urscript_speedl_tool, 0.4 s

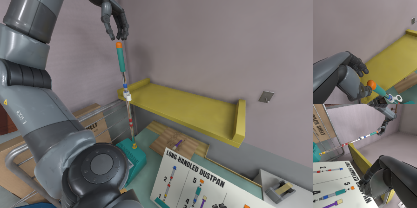R 187 482 119, 8 52 85, -46 -74 49, 0, tips 15 38 123, 24 48 124, 6 50 124, -13 51 121. L -148 -8 501, 7 100 -3, -61 2 -79, 32, tips 14 -23 123, 26 -70 125, 6 -73 125, -14 -67 121. Head 50 31. Camera 1554, 0 52 86, 100 0 0

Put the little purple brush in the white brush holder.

speedl(in_tool([0.000, 0.000, 0.000, 0.00, 0.00, 0.00]), a=5) # right
rq_move(254) # right
set_thumb([0.000, 0.000, 0.000]) # right
set_index([0.000, 0.000, 0.000]) # right
set_middle([0.000, 0.000, 0.000]) # right
set_ring([0.000, 0.000, 0.000]) # right
speedl(in_tool([0.154, -0.101, -0.035, 0.29, -0.03, 0.41]), a=5) # left
rq_move(145) # left
set_thumb([0.002, 0.001, 0.002]) # left
set_index([0.000, 0.000, 0.000]) # left
set_middle([0.000, 0.003, 0.000]) # left
set_ring([-0.002, -0.006, 0.000]) # left
set_head([0.00, 0.00])
